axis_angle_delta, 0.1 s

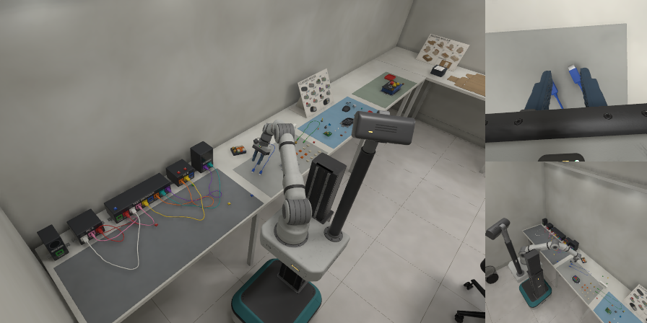R -295 -518 97, 42 -1 -91, 0 -100 1, 36. Base. Camera 916 386 1419, -57 -48 -66, -68 73 6

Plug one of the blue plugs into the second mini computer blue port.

position: -3.2 1.8 -1.0; rotation: 0.01 0.03 1.00 14.5
base: 0.0 0.0 0.0
